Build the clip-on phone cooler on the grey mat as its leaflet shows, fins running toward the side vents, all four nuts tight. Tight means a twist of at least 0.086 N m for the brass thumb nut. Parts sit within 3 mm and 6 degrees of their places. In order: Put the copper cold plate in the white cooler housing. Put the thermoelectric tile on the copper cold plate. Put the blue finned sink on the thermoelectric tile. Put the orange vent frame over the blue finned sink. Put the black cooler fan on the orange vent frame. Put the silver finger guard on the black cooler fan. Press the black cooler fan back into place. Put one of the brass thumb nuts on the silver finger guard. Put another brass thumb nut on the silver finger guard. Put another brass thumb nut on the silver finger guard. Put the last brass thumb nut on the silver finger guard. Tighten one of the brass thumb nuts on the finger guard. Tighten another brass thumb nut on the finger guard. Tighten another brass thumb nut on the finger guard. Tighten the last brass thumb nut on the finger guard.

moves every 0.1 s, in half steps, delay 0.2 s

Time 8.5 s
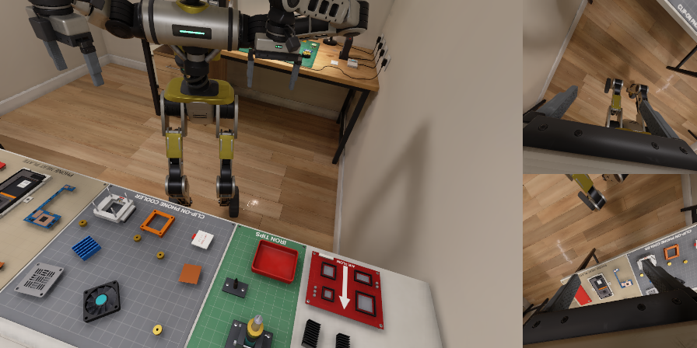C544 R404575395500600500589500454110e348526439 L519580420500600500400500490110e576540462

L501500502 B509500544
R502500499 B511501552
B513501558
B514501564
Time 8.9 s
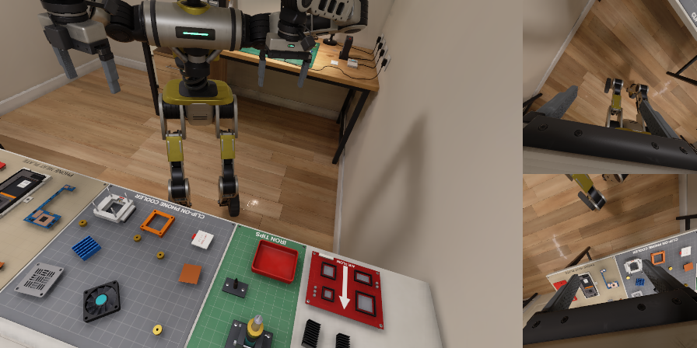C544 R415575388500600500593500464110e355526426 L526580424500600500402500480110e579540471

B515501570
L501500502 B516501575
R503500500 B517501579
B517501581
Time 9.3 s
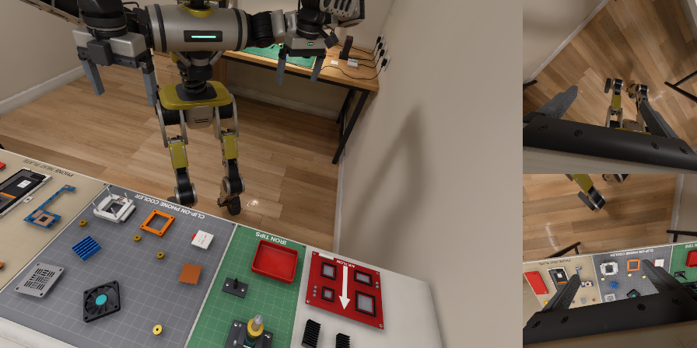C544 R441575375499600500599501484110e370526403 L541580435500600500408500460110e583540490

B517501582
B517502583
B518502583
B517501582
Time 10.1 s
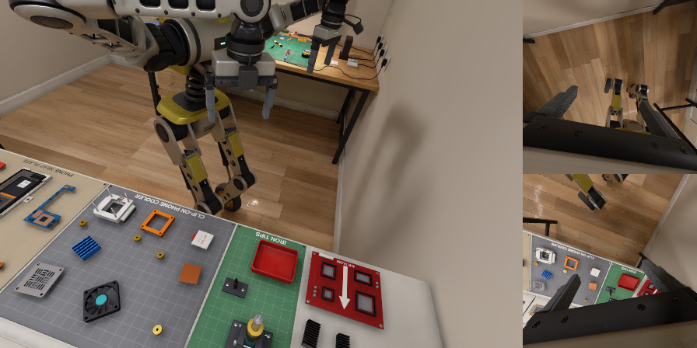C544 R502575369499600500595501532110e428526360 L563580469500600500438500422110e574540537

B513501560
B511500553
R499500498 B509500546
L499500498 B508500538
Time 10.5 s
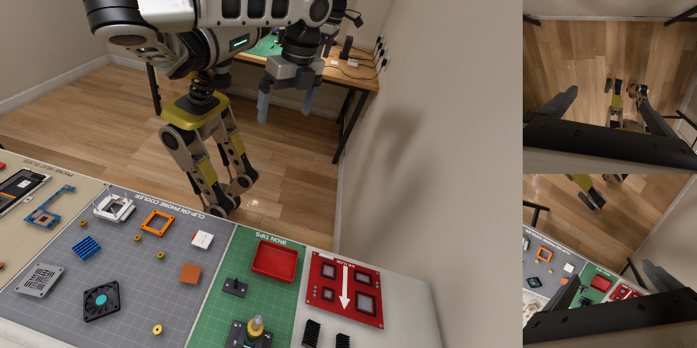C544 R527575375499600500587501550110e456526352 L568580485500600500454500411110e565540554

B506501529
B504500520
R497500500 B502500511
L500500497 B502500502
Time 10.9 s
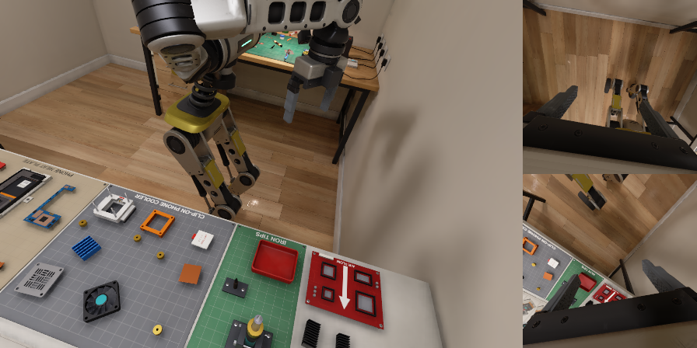C544 R539576380499600500581501559110e473526349 L568581493500600500463500407110e558540563

R499500498 L500500497 B503500492
B505500481
B508500470
R499500498 L500500497500502500500 B511500459
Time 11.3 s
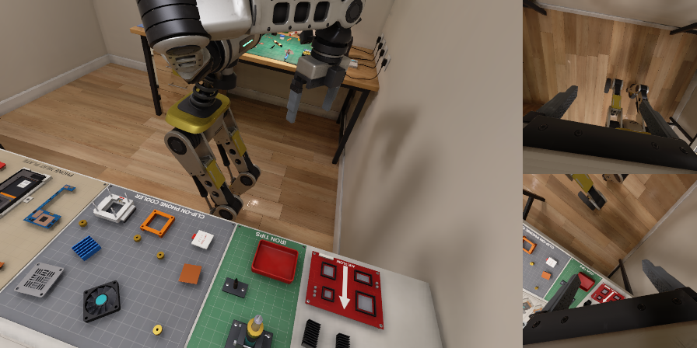C544 R539575379500600499581501558110e475526349 L569581492500600500463500407110e558540563

B513499450
B515499442
R499500498 B518499435
B519499429
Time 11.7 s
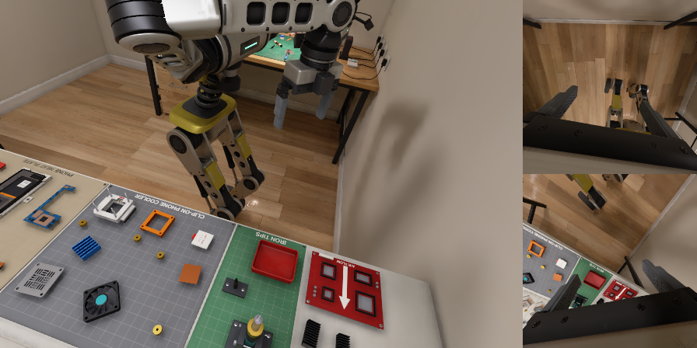C544 R533575371500600500587500549110e465526348 L575581480500600500453500412110e572540551

L502500499 B520498425
B521498421
R497500500 B522499419
B522499419
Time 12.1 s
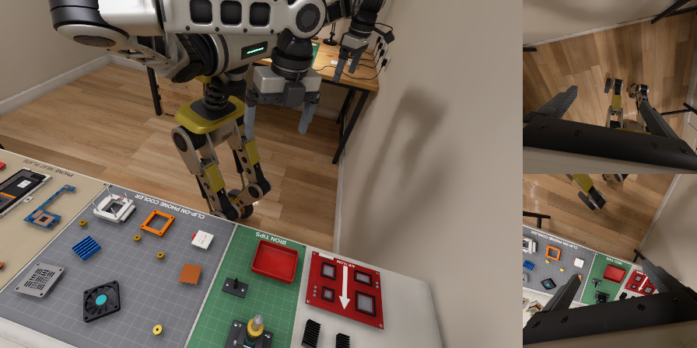C544 R516575355500600500596500527110e447526349 L583581451500600500433500426110e594540525

R500500500 B521498420
B520498423
B519499427
B518499433
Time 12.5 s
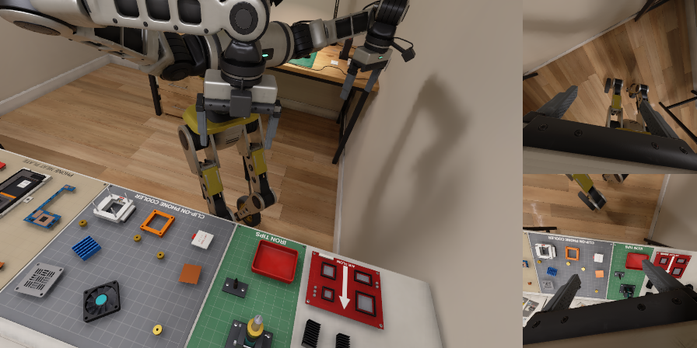C544 R496575344500600500600500504110e427526354 L584581421500600500417500444110e612540490

B516499440
R500500500 B514499448
B511500456
B509500466
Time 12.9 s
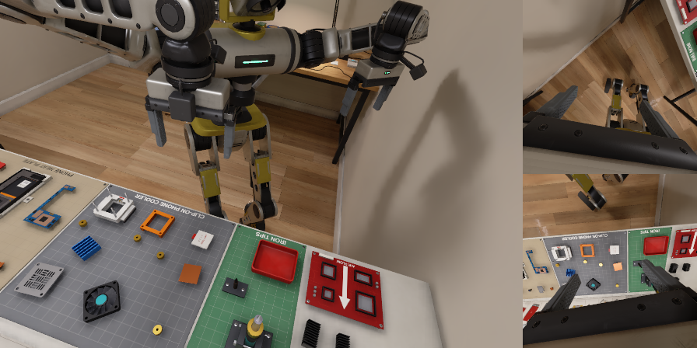C544 R478576338500600500599500484110e412526362 L579581398500600500408500461110e621540458

L501500502 B506500477
R503500500 L501500502 B503500488
hold
hold
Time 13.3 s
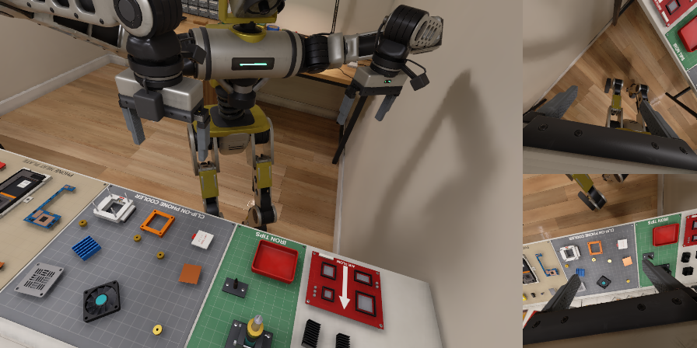C544 R470575337500600500597500476110e405526368 L576581387500600500405500469110e622540441

L501500502
hold
hold
hold
R502510493500500500460
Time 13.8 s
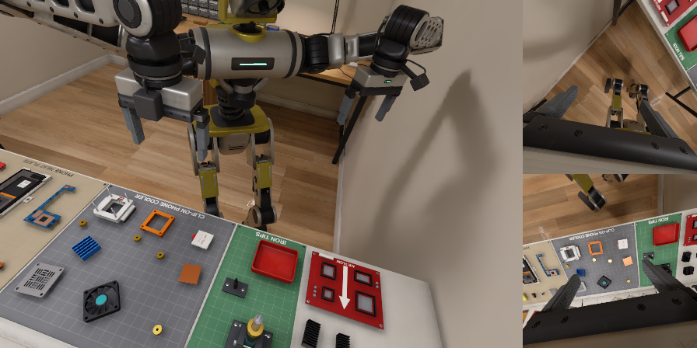C544 R470575337500600500597500475110e405526368 L576581387500600500405500469110e623540441

R505524485500498500460
R510544472500496500460
R514562461500494500479
R515578450500494500500
R516586446500494500500e528522465
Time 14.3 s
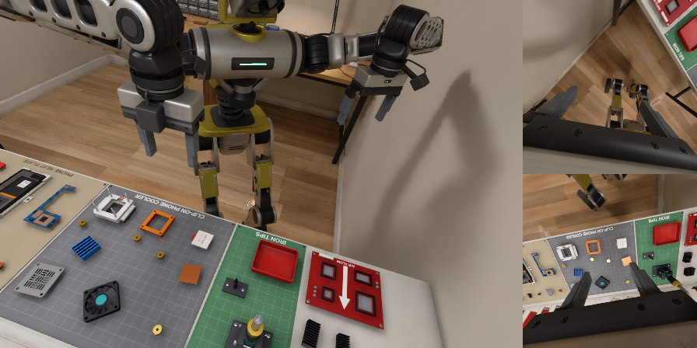C544 R471580334500600500597500476068e406527366 L576581387500600500405500469110e623540440

R518588445499492498500
R518586445499492498500e528544459
R518586445499492498500e531552460
R518588445499494498500e535546464
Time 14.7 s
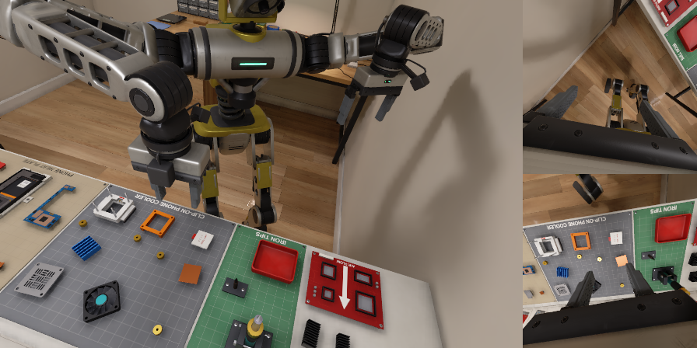C544 R474598323500600500598500482056e412533358 L576581387500600500405500469110e623540440

R516586451499494498500e536540468
R513582460499494498500
R509580474
R504574489
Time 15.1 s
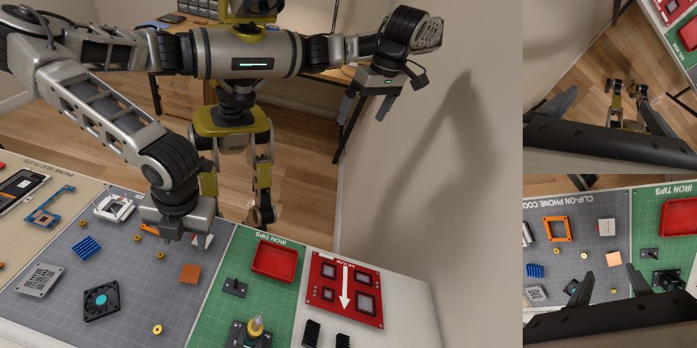C544 R478617312500600501599500486056e420543350 L576581387500600500405500469110e623540440

R500554497
R500534500
R502516499
R500506500
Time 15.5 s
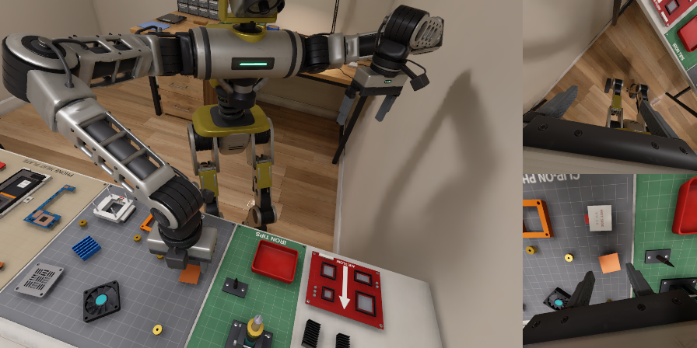C544 R479632309500600500599500488056e423550346 L576581387500600500405500469110e623540440

hold
hold
R500506500
R500514500
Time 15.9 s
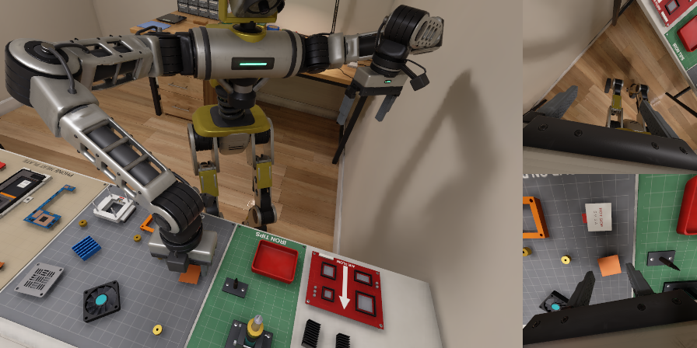C544 R479634309500600500599499488056e424551346 L576581387500600500405500469110e623540440

R500522500
R502522499
R500522500e500518497
R500516500e502520496
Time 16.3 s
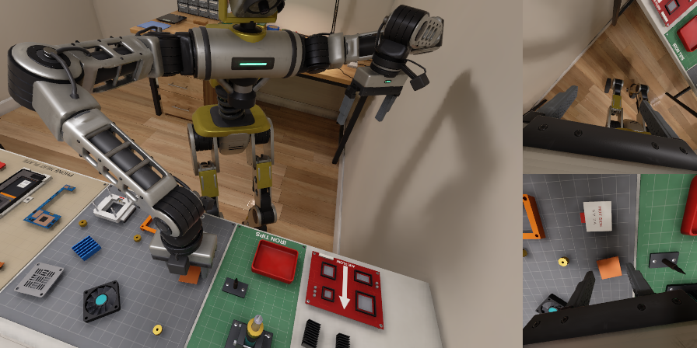C544 R479637309501600500599499488056e424552346 L576581387500600500405500469110e623540440

R498510501501500502500e497512500
R500502500
hold
hold
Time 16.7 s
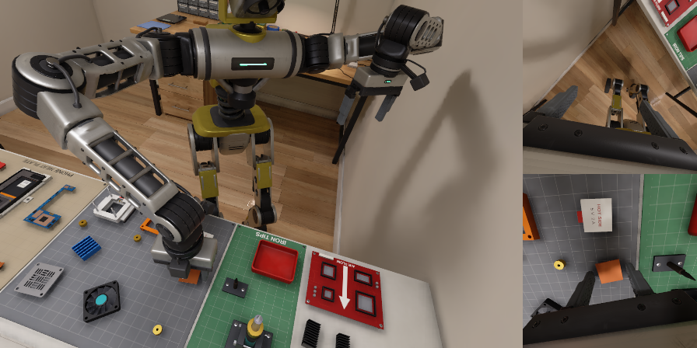C544 R479640309500600500599500488056e424556345 L576581387500600500405500469110e623540440

R500500500500500500474
hold
hold
hold
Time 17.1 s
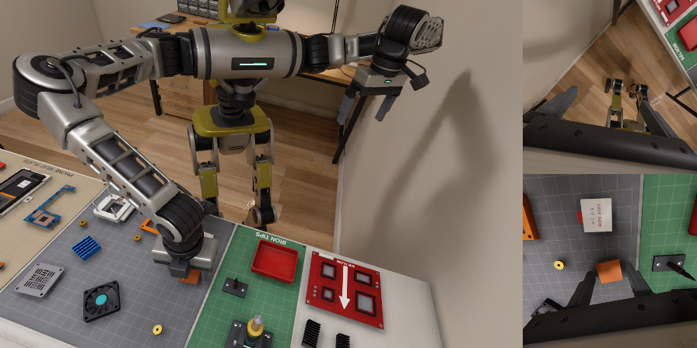C544 R479640309500600500599500488040e424556345 L576581387500600500405500469110e623540440

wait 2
R500488500
R500472500
R500446500
R498426501
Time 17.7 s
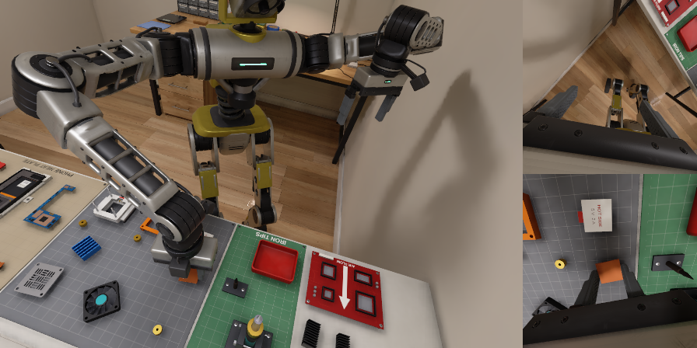C544 R479639308500600500599500488039e424555345 L576581387500600500405500469110e623540440

R488420511
R470430524500502500500
R442458540500506500500
R423484554500508500500e416494547
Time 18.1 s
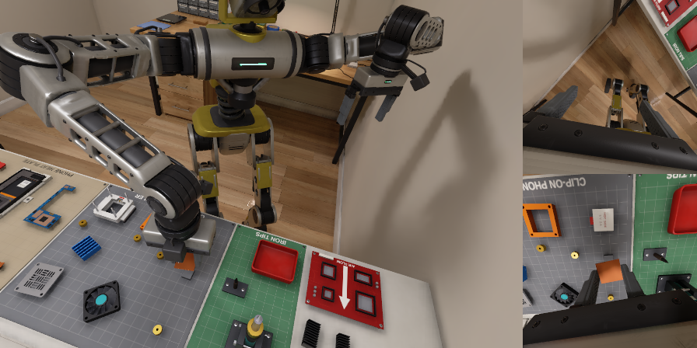C544 R478626309500600500599500488039e421550348 L576581387500600500405500469110e623540440

R414498562500506500500e411502556
R412500564501506502500e409520563
R412502564501508502500e412540569
R411502562501508502500
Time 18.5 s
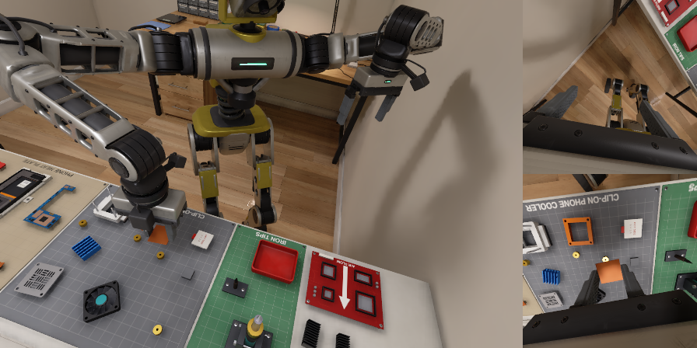C544 R461620322500600499599499483039e404547357 L576581387500600500405500469110e623540440

R411500562500508500500
R412500564501508502500
R412502564501506502500
R415504561501506502500
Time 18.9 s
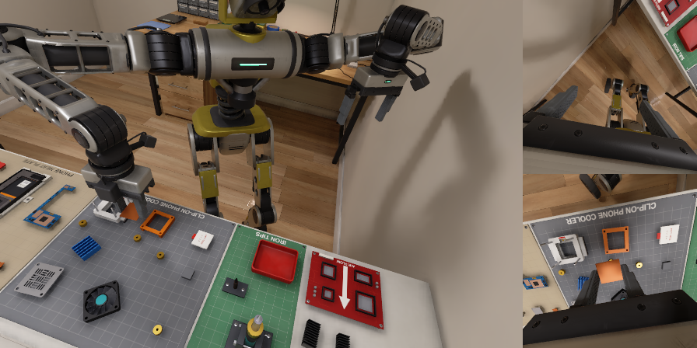C544 R443620335500600499597499477039e386557375 L576581387500600500405500469110e623540440

R429512549501506502500
R447522536501504502500
R470530521501502502500
R487528509
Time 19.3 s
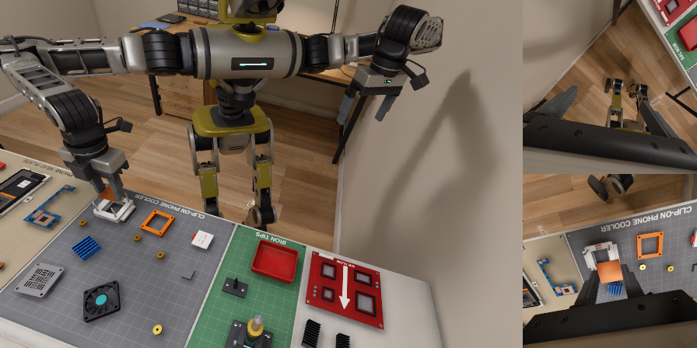C544 R428621346500600499596499474039e376570396 L576581387500600500405500469110e623540440

R496516501
hold
R500502500
hold
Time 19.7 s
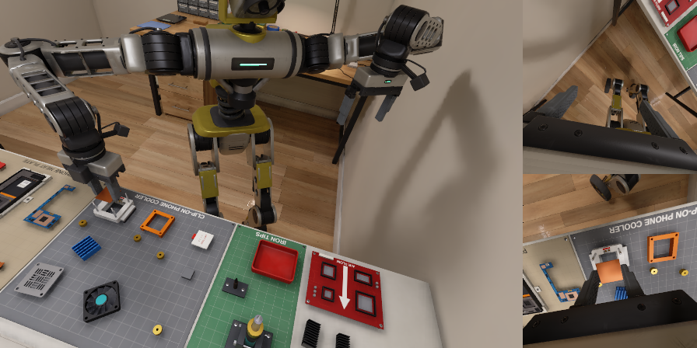C544 R424626349500600500596500473039e375573402 L576581387500600500405500469110e623540440

hold
R500510500
R500522500
R500534500
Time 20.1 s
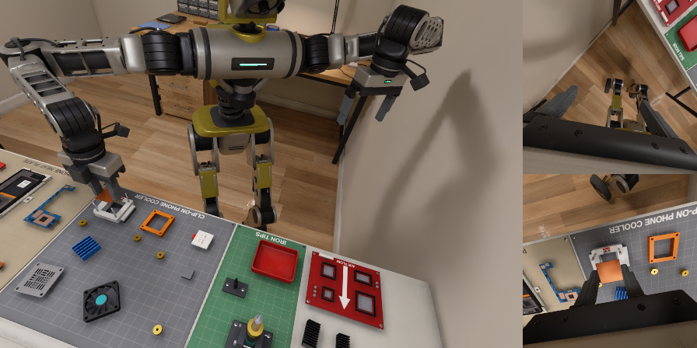C544 R424627349500600500596500473039e375573402 L576581387500600500405500469110e623540440

R500540500
R500536500
R500528500
hold
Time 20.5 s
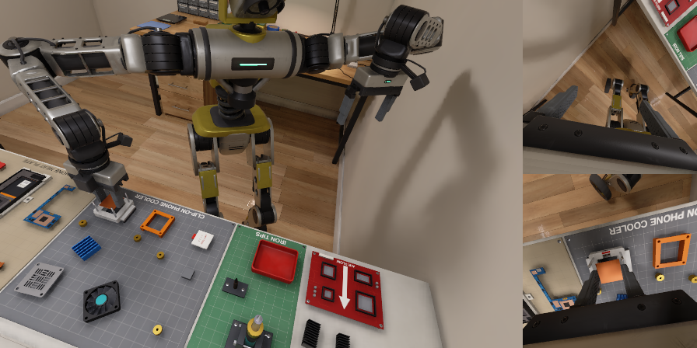C544 R424634349500600500596500473039e375572401 L576581387500600500405500469110e623540440

R500504500
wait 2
R500502500
hold
R500502500
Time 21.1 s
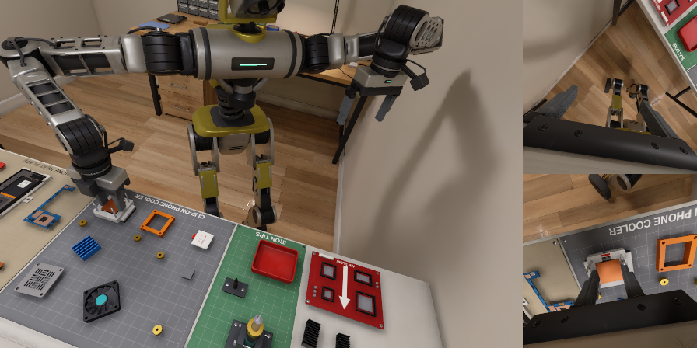C544 R424637349500600500596500473039e375572401 L576581387500600500405500469110e623540440

hold
hold
hold
R500500500500500500510
hold
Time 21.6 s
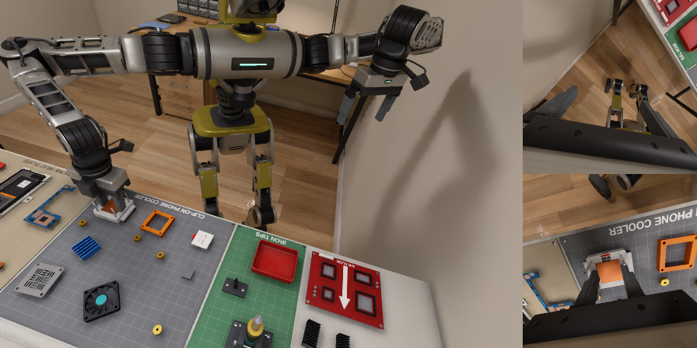C544 R424637349500600500596500473039e375572401 L576581387500600500405500469110e623540440

hold
hold
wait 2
R500486500
R500470500
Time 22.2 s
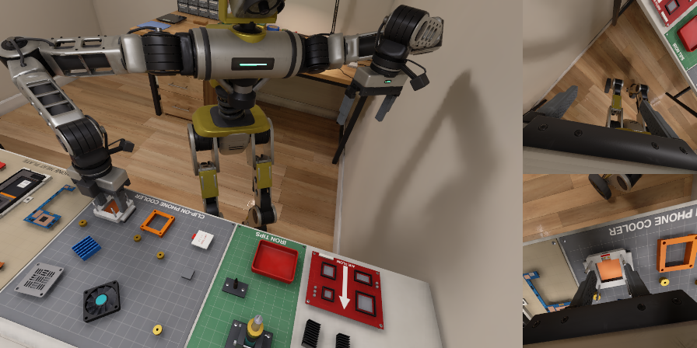C544 R424637349500600500596500473049e375572401 L576581387500600500405500469110e623540440

R500444500
R504428499502504499507
R523432493500518500500
R545450487500534500500
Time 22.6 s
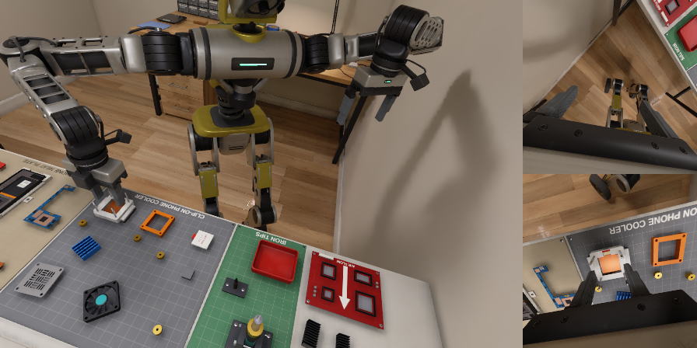C544 R424629349500600500596500472053e374572401 L576581387500600500405500469110e623540440

R565474480500550500500
R578490474500562500500
R584500474502568499500
R585500473502568499500
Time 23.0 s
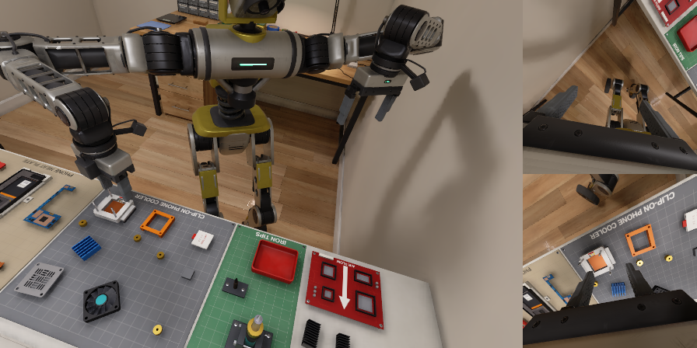C544 R434620345500600500584500446056e377567392 L576581387500600500405500469110e623540440

R584500474500568500500
R585500476499568498500e560460423
R584500474499568498500e566462429
R585498473499568498500
